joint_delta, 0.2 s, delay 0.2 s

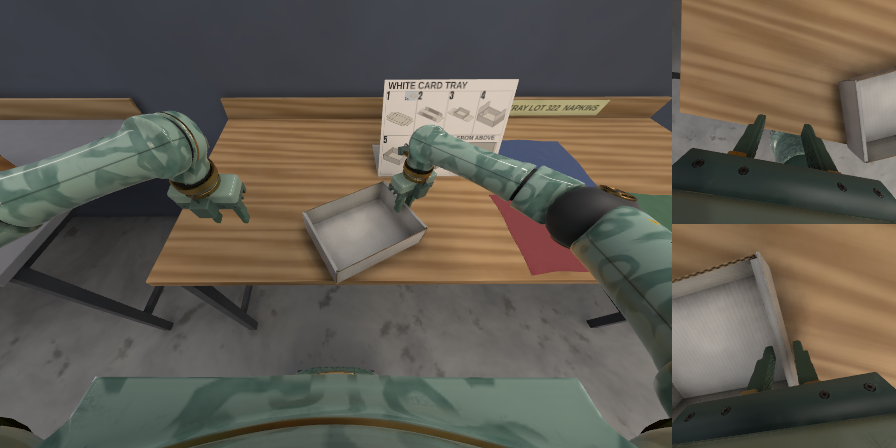R joints 73 28 -77 69 102 -100 44, 566 -197 65, 0 2 -100, 45 -89 -2, 26. L joints 74 54 -70 122 109 -115 103, 435 230 181, 16 1 -99, 0 -100 -1, 50. Torso joints 344. Base. Head 0 54. Camera 137 0 570, 58 0 -81, 0 -100 0

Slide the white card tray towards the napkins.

R483491500480478523480492 B500500500
